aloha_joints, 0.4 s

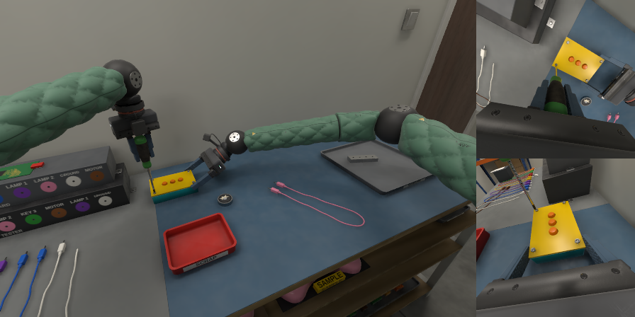R joints 93 34 -102 86 -33 33 -64, 912 26 33, 13 87 -47, 99 -15 0, 100. L joints 108 33 -96 83 104 -96 54, 884 158 184, 0 0 -100, 9 -100 0, 29. Torso joints 455. Base. Camera 267 210 487, 74 -44 -51, -53 -85 -4
[1.878, 0.583, -1.674, 1.444, 1.810, -1.667, 0.950, 0.27, 1.630, 0.597, -1.782, 1.502, -0.581, 0.583, -1.111, 0.91, 0.455, 0.000, 0.000, 0.000]

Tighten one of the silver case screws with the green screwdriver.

[1.924, 0.566, -1.745, 1.431, 1.855, -1.625, 1.859, 0.09, 1.630, 0.597, -1.782, 1.502, -0.582, 0.582, -1.111, 0.80, 0.454, 0.000, 0.000, 0.000]
